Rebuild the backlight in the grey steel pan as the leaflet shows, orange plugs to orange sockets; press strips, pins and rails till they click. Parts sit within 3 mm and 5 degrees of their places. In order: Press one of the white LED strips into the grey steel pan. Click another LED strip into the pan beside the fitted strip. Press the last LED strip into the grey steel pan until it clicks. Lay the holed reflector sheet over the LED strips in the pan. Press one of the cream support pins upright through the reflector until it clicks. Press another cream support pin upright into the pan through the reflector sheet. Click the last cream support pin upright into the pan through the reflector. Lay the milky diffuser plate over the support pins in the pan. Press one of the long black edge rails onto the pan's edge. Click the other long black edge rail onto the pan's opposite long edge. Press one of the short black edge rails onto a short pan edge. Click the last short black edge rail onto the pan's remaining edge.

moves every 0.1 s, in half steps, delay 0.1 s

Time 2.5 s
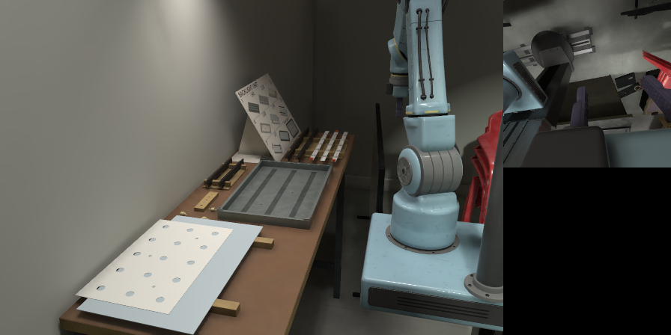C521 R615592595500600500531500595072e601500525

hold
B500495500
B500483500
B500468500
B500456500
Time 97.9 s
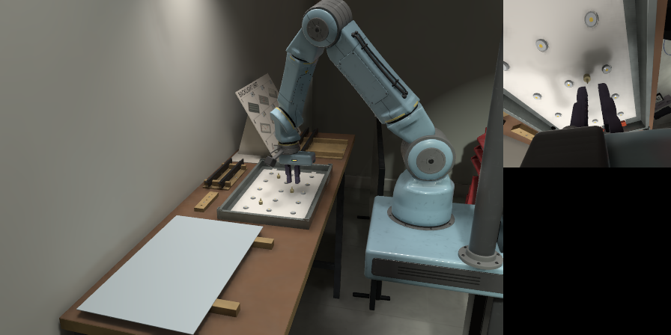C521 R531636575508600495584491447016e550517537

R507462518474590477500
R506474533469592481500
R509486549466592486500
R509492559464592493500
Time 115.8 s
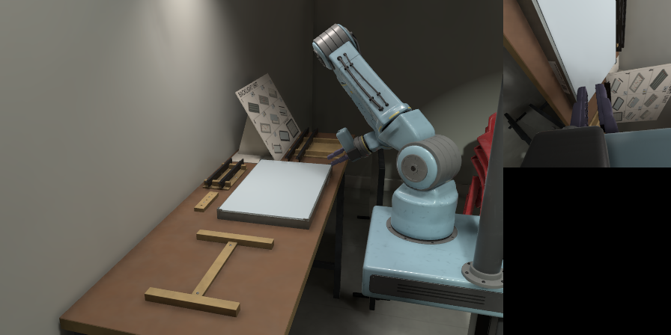C521 R567630602419553527450415516012e563535579

B500480500
hold
hold
R499492496498480494500 B500500500
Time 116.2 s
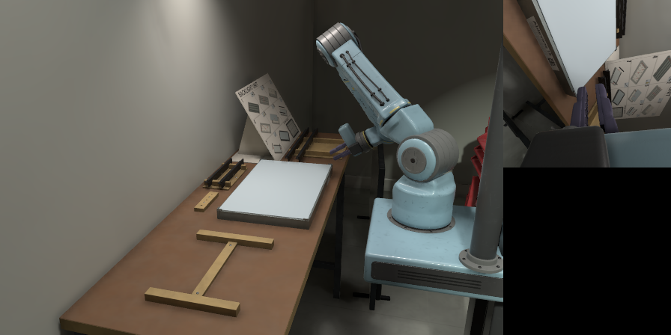C521 R569630609419553527450415516012e565535583

R499484496497456487500
R501478494498436478500
R498476491501420473503
R497478497505410471500
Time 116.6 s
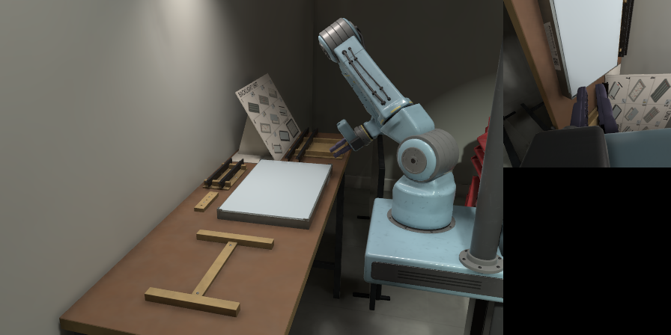C521 R569627608420561502439420501012e566531581

R498484507509406470500
R493492516514406473500
R489498524517408476500
R485506533522406480500
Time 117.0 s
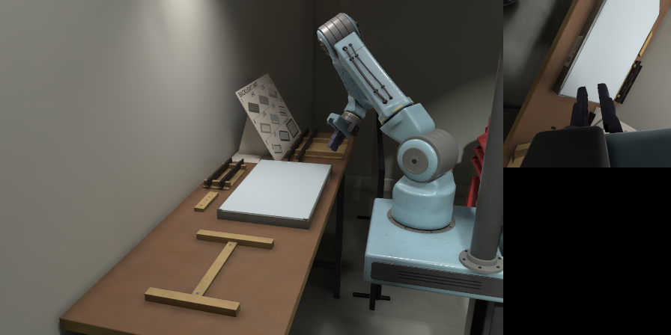C521 R568623610450577460441436451015e564529577

R480512539526406484500
R478516543528408490500e460520486
R476516547531406493500
R474514547530408499500
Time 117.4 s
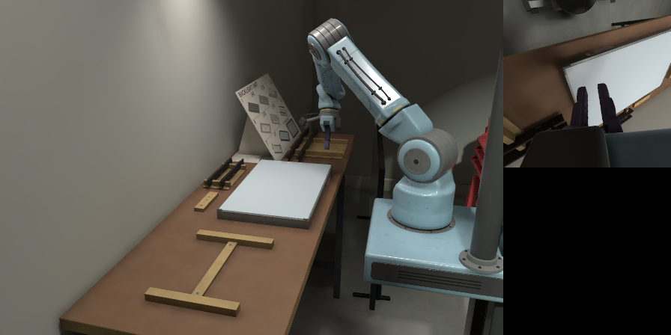C521 R564625618492589456486455412015e557532575

R475514548529408505500
R472514548527408511500
R469514548525406516500
R468514546521410519500
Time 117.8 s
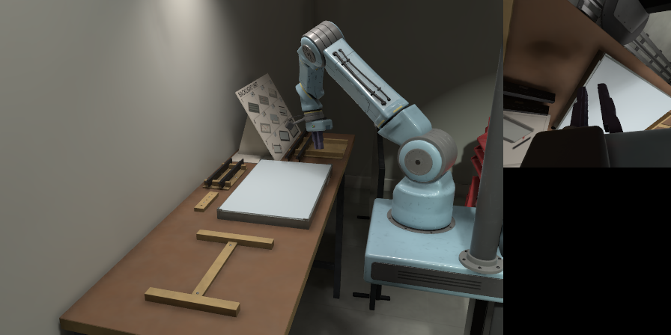C521 R558629629512597479550476417015e553533571

R470512542518416522500
R476508534512432518500
R482506522507452515500
R490504510505476509500
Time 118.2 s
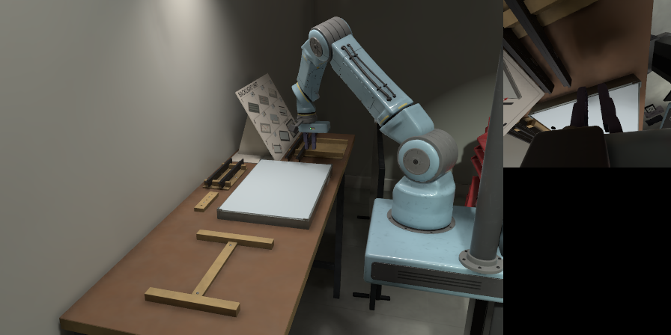C521 R551631638504600498592496461015e559530574

hold
R499500498500500500500
R500500500
hold
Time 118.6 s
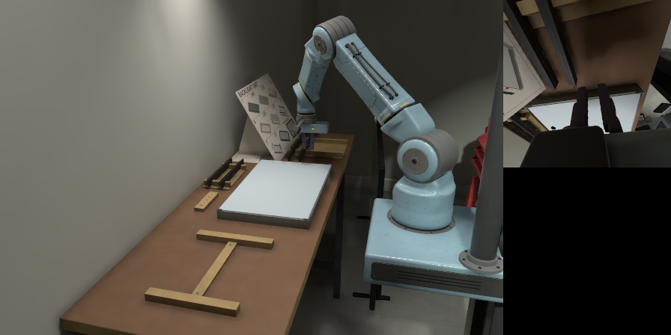C521 R550631639500600501596500472015e561530575

hold
hold
R505504529
R511506558500502500500
R513510574
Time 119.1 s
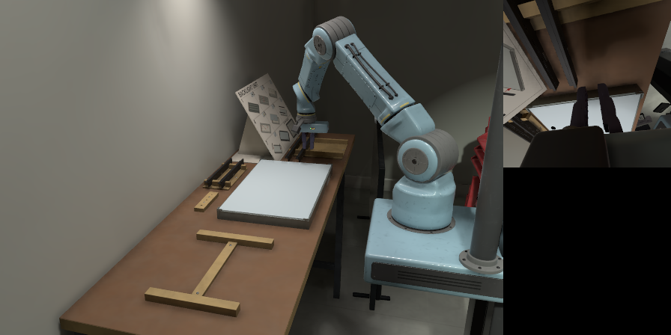C521 R550631642500600501596500472015e562531577

R511510578500502500500
R512510582
R514510584500502500500
R514508584500502500500
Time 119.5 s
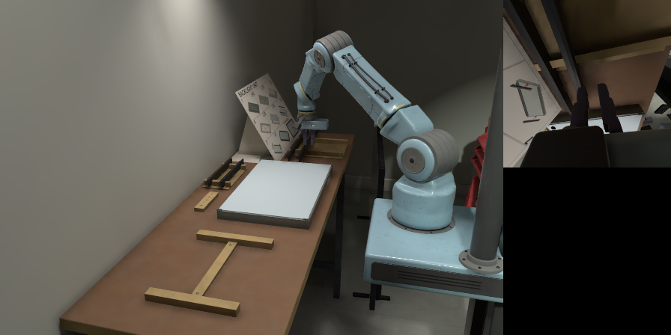C521 R553634659500600500595500470015e564542588

R512508582
R511510578501502502500
R510510574
R508514555500502500500
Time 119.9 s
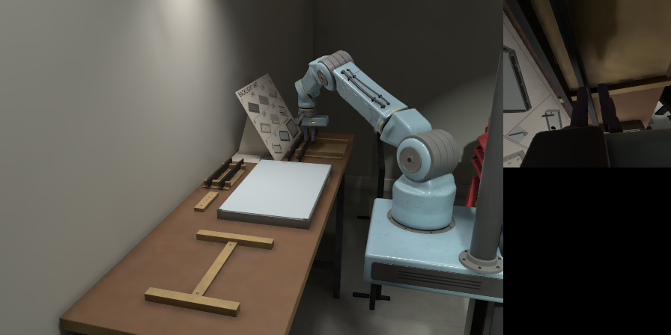C521 R556635677500600500595500469015e569558600

R505522532
R504522512
R505516503
R503508500
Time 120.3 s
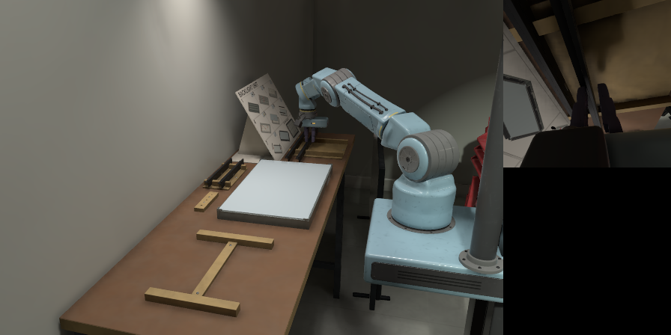C521 R557640685500600499595500468015e573570607

hold
hold
R502504499500500500485
hold
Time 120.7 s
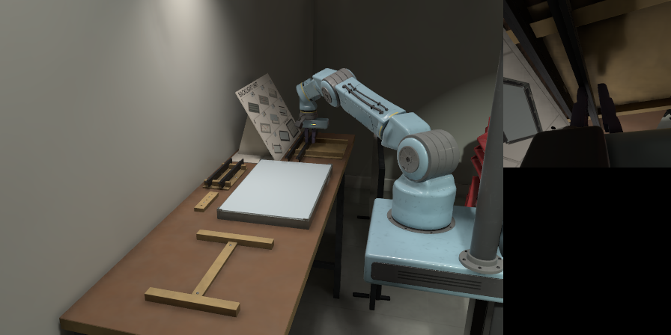C521 R558640685500600500595500468015e573570607

hold
hold
hold
hold
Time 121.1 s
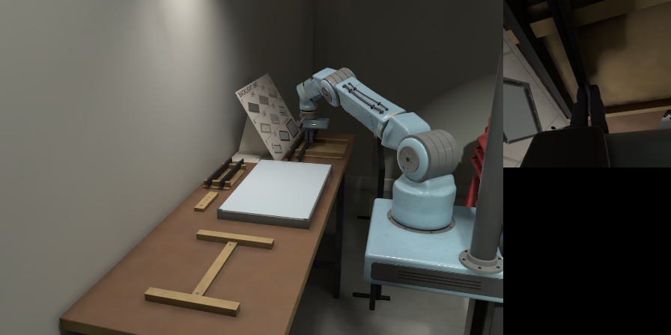C521 R558640685499600500595501468004e573570607

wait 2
R500478500
R501454494
R502446473
R500460449
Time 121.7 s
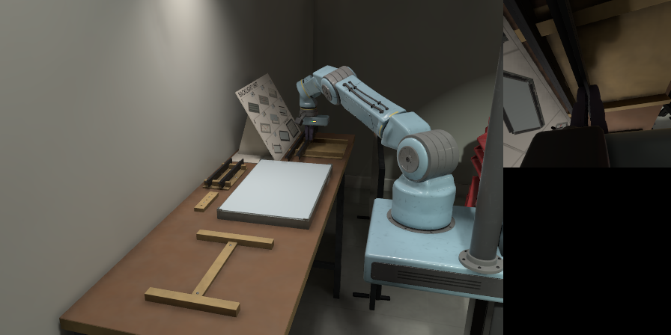C521 R558636684500600500595500468004e573567606

R498478427
R499492416
R500498408
R499500400
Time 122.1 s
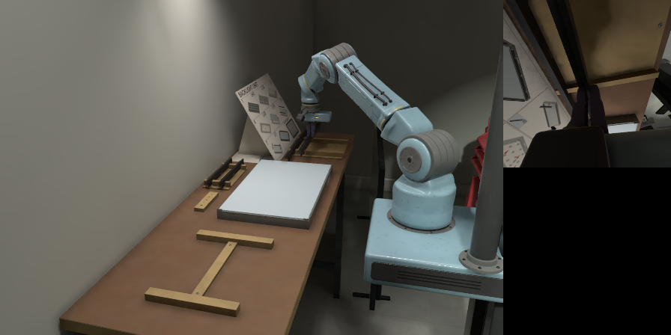C521 R558630667500600500595500468004e568543592

R499500393
R499500390
R499500390
R499500390
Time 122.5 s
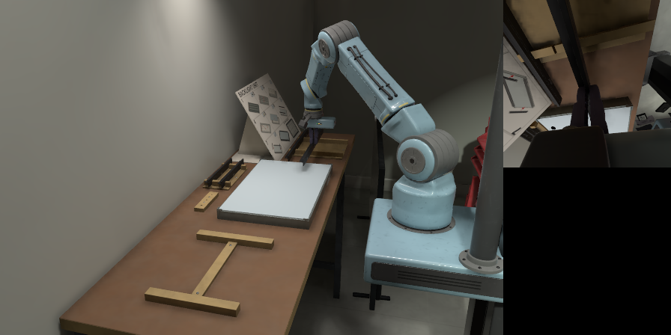C521 R557630647500600500595500468004e566531581

R499500390
R499500393
R498500392498500501500
R498500392
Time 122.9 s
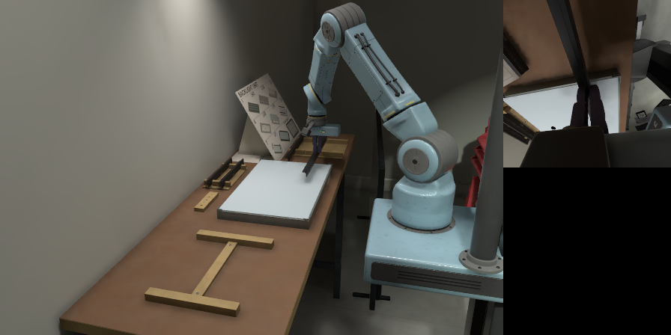C521 R557630623500600500595500468004e566520567

R499500393
R498500392
R498500392
R498500392
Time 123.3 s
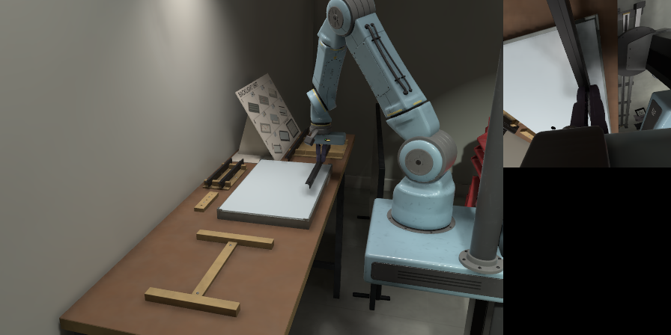C521 R557630599500600500595500468004e568512553

R499500393
R499500393
R500506408
R498516437
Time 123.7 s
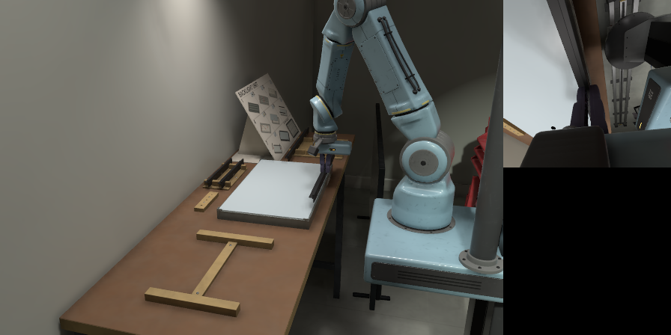C521 R557630575500600500595500468004e570506540

R498518466
R500510484
R500502497
hold
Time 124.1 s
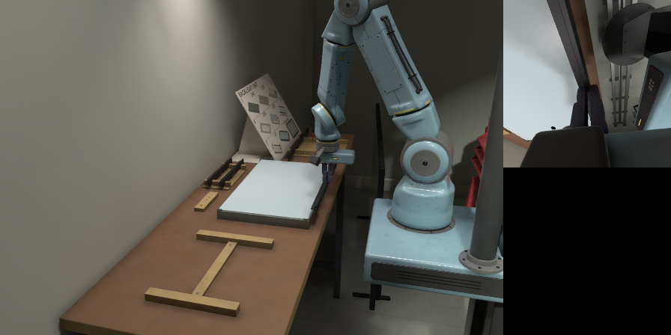C521 R557633566500600500595500468004e569506538

hold
R492506506
R483514511
R483520508
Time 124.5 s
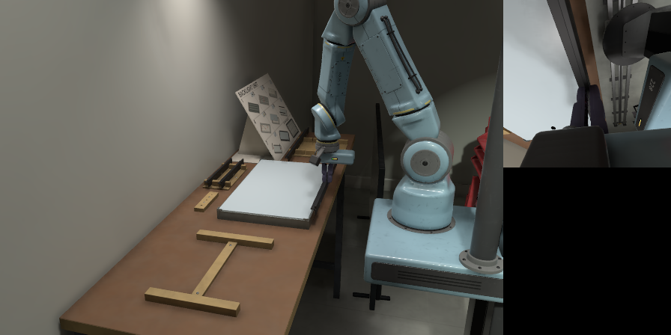C521 R556633566500600500595500468004e569506539

R490520503
R497516503
R498512501
R500510500
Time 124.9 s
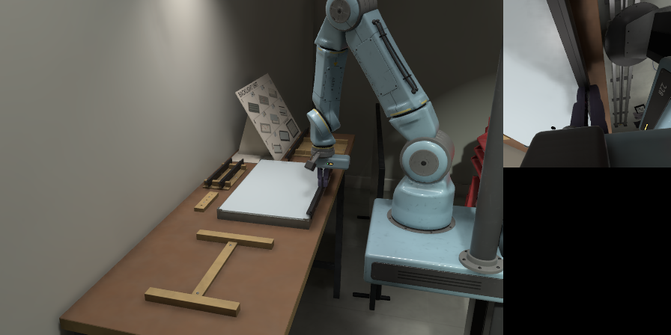C521 R554638568500600500595500468004e565509543

R500510500
R500516500
R500522500
hold
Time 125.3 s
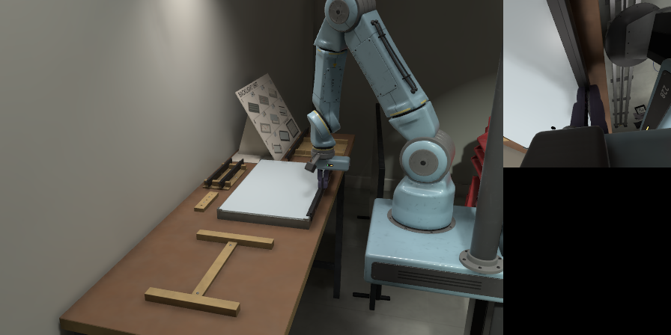C521 R554639568500600500595500468004e565510545

R499522498
hold
hold
R499510498
R499502498499500498510
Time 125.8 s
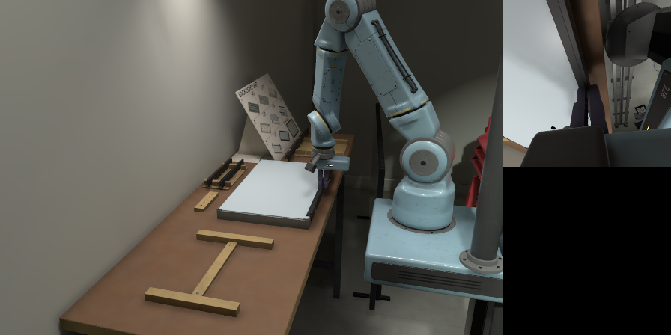C521 R554639568500600500595500468004e565510544

R499500498497500500508
R498496501
R496480508500500500500
R494466518
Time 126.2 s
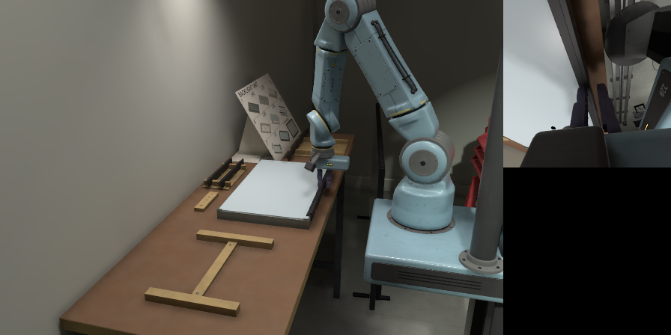C521 R553638568500600499595499468014e565510544

R492474547
R489490578
R484498598500498500500
R483496601
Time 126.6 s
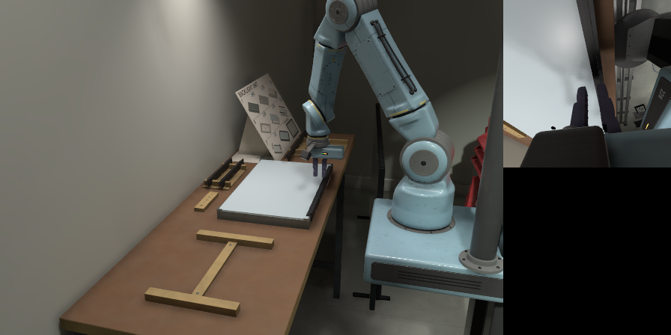C521 R551633581500600499595500469014e565509543

R483496601
R483498603
R485498602502498499500
R485498602
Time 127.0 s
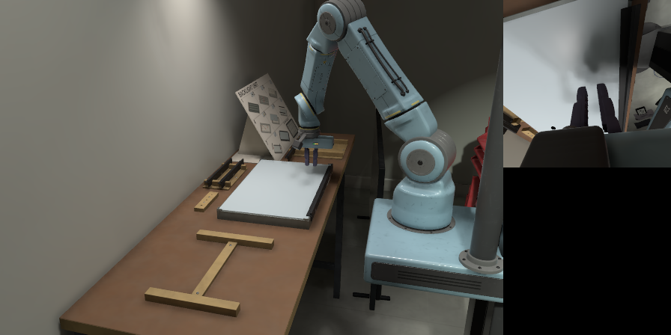C521 R547632603500600499595500469014e562515554

R482498602
R483498603501498502500
R483498601
R484498598
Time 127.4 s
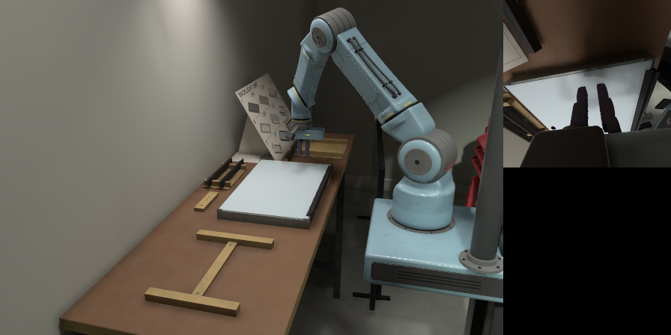C521 R543632626500600500596500471014e559524566

R485498587
R490498564
R495498535
hold
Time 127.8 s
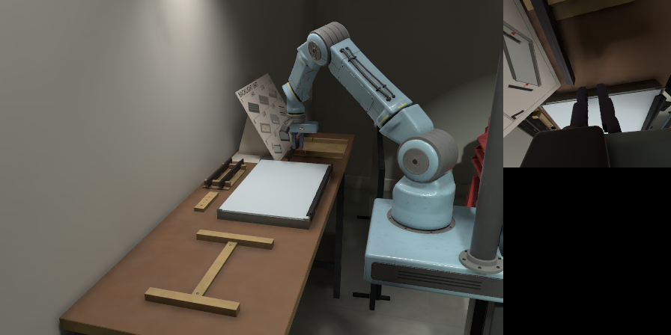C521 R541631642500600499596500471014e558534577

hold
hold
R503504529504500499500
R508506558506500498500
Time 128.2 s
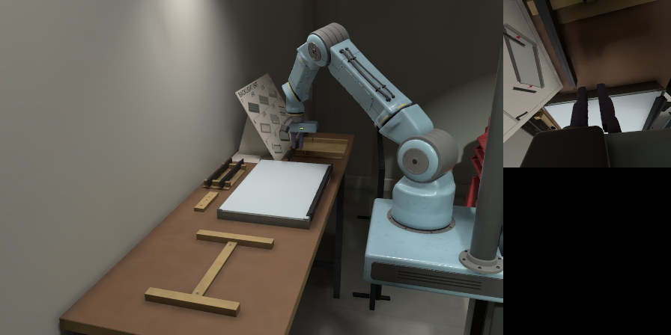C521 R540631643500600500596500471014e558534577

R513510574507500497500
R513508580509502498500
R511508581509502498500
R514508584510502497500
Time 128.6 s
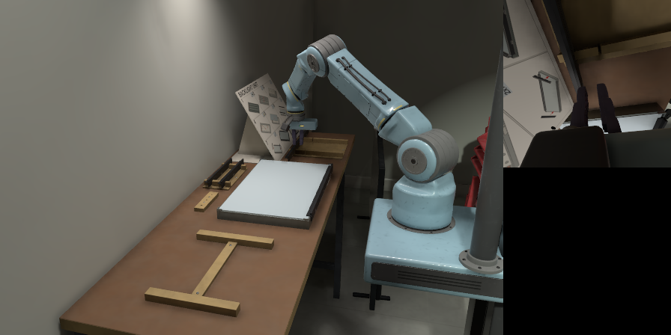C521 R543633660502600506595500470014e558543585

R514508584510502497500
R512508582510502497500
R511510581509502498500
R510510574509502498500
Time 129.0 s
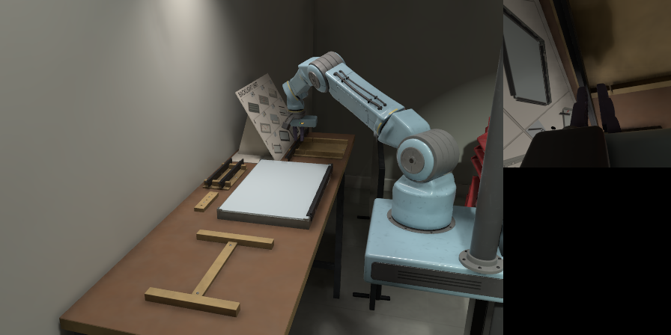C521 R546635678504599513595500469014e561556595

R509516552506500498500
R506522526504500499500
R505522509
R506514501
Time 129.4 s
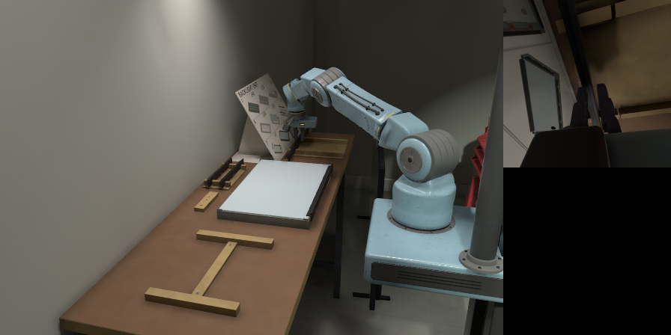C521 R548639688505598516595500468014e564569602

R504508499
hold
hold
R500504500499500498486
hold
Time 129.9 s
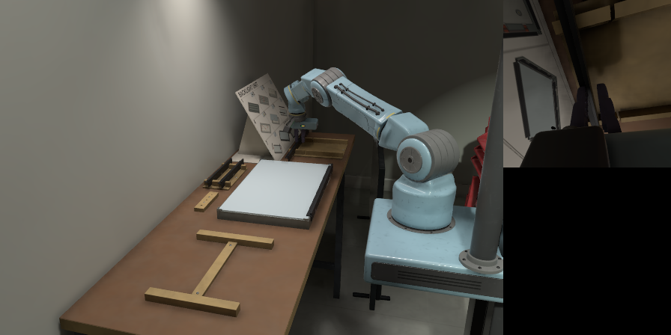C521 R548640688505598517595501468014e564569602

hold
hold
hold
R500504500
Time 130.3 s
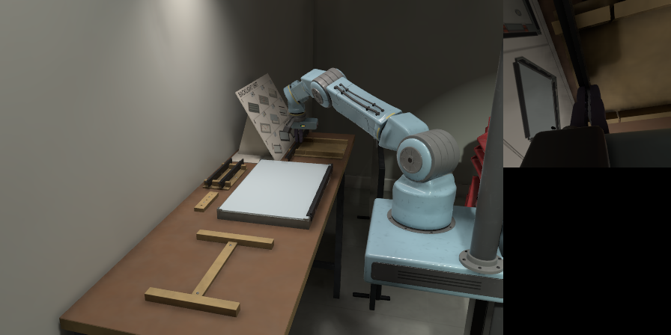C521 R548640688506598516595500468005e564569602

hold
hold
R500478500
R499454496
R500446474
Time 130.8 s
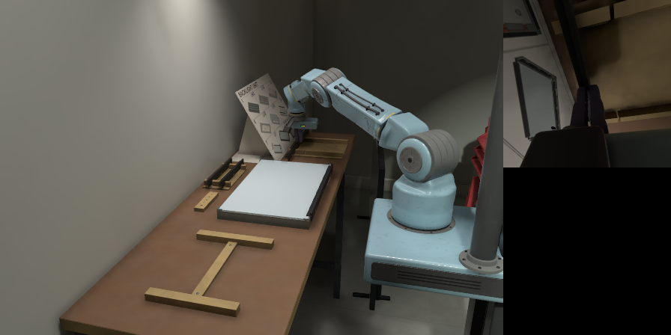C521 R548639688506599516595500468004e564569602

R497462448
R494478428
R494492413500500500500
R494498403e471422429
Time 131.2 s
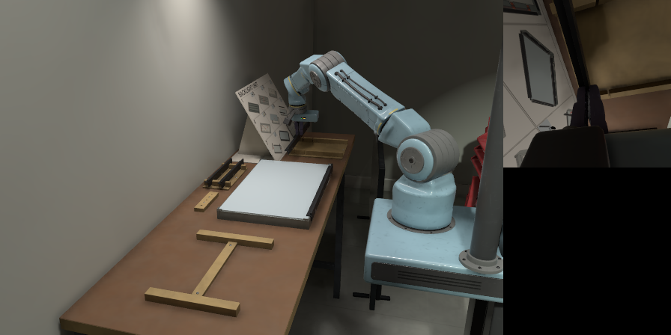C521 R547630678506598517595500468004e561553594

R493498395
R492498394
R493498393
R493500393
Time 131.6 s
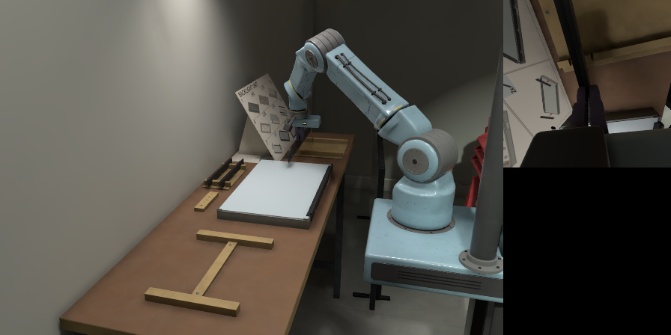C521 R546630656506598517595500468004e556537578

R492500391
R490500392498500501500
R492500394
R493500398499494498500
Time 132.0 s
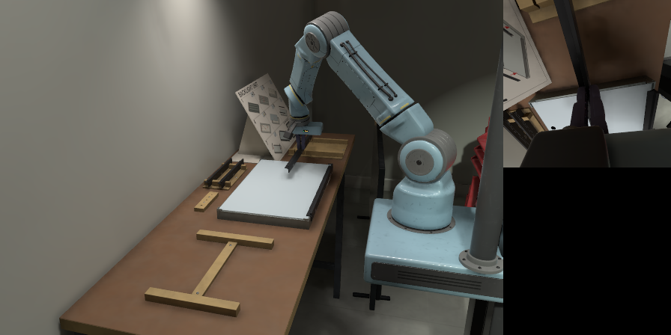C521 R544629632505598517595500468004e554525563

R491500397499486498500
R492500401498458501500
R491500402498426501500
R489498401499406498500
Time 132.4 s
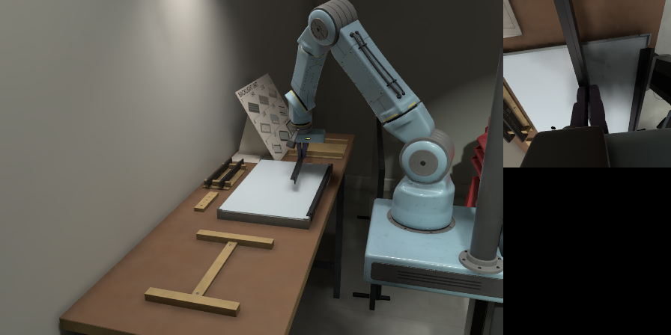C521 R542629609503598517599500484004e557516550

R487500398499400498500
R485500404500400500500
R479500414500402500500
R465500434499402498500
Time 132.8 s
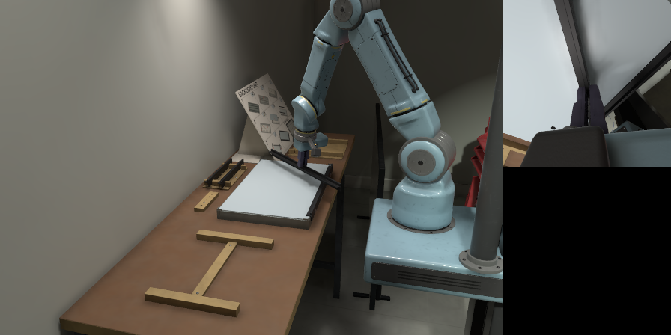C521 R540629587491598515584500554004e569508547

R449500456499400498500
R433500484497400500500
R420502505498402501500
R409502521500402500500
